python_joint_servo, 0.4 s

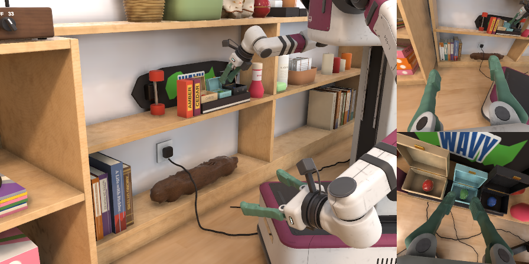R joints -32 53 130 9 -71 -107, 295 -500 537, 44 -43 -79, -69 -72 0, 31. L joints -14 43 67 141 -76 82, 294 322 444, 57 -81 -12, -74 -57 36, 100. Torso joints 420. Camera 456 1081 814, -3 -95 -30, -100 3 0
right.servo_j([-0.562, 0.924, 2.260, 0.159, -1.243, -1.868])
right.gripper.move(0.031)
left.servo_j([-0.251, 0.754, 1.168, 2.459, -1.322, 1.437])
left.gripper.move(0.100)
torso.move(0.420)

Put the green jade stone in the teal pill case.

right.servo_j([-0.683, 0.582, 2.440, -0.163, -1.259, -2.047])
right.gripper.move(0.074)
left.servo_j([-0.252, 0.754, 1.171, 2.458, -1.320, 1.439])
